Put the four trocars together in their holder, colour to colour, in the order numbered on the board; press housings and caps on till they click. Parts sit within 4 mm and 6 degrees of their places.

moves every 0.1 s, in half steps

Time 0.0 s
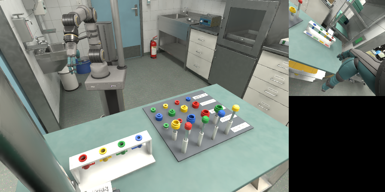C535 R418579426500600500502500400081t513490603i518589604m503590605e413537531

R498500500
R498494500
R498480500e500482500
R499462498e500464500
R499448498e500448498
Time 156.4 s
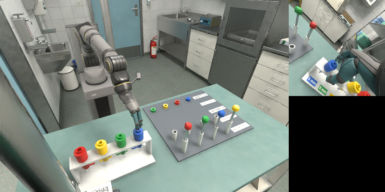C535 R491603357504600501539500408054t513507604i518571606m503575606e432544443

R533456550499484502500
R555472578500474503500
R568494597500470503500
R579520610499466504500m500499500
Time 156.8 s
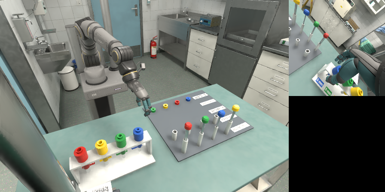C535 R500599370502600501551500414053t513507604i518572606m503572605e433540449

R581536611498468503500
R581548611499468502500e512490521
R580552608500468500500
R579554607500468500500
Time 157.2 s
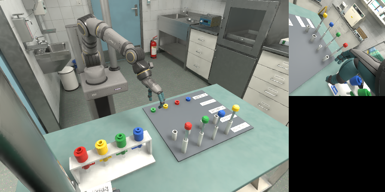C535 R513607388501600501566500425052t513507604i518572606m503572605e435538453

R580554608500468500500
R578554609500470500500
R578554609500470500500
R578556609500470500500
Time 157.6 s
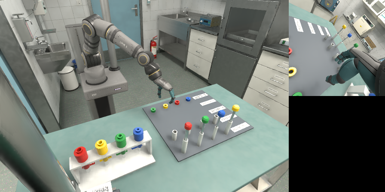C535 R527616406501600500579500438052t513507604i518572606m503572605e440539455

R579558607500470500500
R577560606500470500500
R574564603500470500500
R568568597500472500500
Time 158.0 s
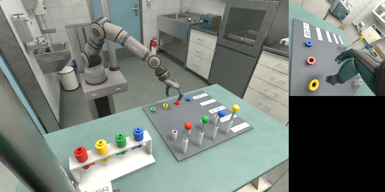C535 R540626424500600500588500453052t513507604i518572606m503572605e448542457

R561572587499476502500
R545570564500482500500
R529562542500488500500
R513540519
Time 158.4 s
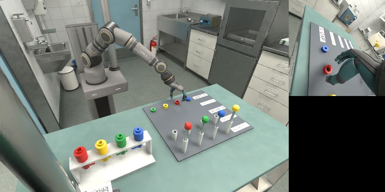C535 R548638435499600500593501462052t513507604i518572606m503572605e457548458

hold
hold
hold
R498516499t500503500i500498500m500497500
